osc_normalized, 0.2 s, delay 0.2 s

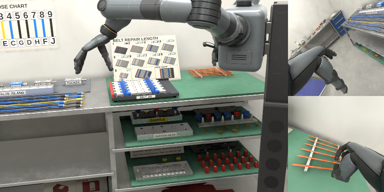R 269 -636 94, 11 -6 -99, 12 -99 8, 4, tips 18 31 106, 25 59 108, 6 44 74, -13 40 65. L 541 404 303, 0 0 -100, -92 -39 0, 96, tips 17 13 122, 29 -106 123, 6 -107 125, -18 -107 121. Base. Camera -87 1515 598, 35 -89 -31, -93 -35 -3

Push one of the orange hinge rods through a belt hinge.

[-0.013, -0.015, -0.082, -0.009, 0.001, 0.013, 0.87, 0.000, 0.000, 0.000, 0.000, 0.000, 0.000, 0.000, 0.000, 0.000, 0.000, 0.000, 0.000, 0.000, 0.000, 0.000, 0.000, 0.000, 0.000, -1.00, 0.000, 0.000, 0.000, 0.000, 0.000, 0.000, 0.000, 0.000, 0.000, 0.000, 0.000, 0.000, 0.000, 0.000, 0.000]
